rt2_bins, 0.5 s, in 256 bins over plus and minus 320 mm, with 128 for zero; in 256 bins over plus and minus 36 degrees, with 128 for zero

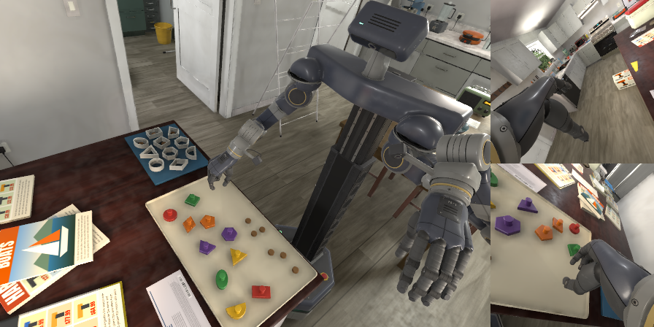R 443 -197 63, 1 0 -100, 99 -17 1, 19, tips 15 23 124, 15 70 125, 7 44 74, -9 41 66, -21 39 59. L 489 381 410, 40 15 -91, -85 -31 -42, 96, tips 15 12 123, 21 -106 124, 4 -106 125, -13 -107 122, -28 -104 102. Base. Camera 880 356 821, -53 -52 -67, -77 63 12

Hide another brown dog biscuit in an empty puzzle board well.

0 122 178 124 127 125 145 205 128 128 128 128 128 128 128 128 128 128 128 128 128 128 128 128 128 128 128 128 128 0 128 128 128 128 128 128 128 128 128 128 128 128 128 128 128 128 128 128
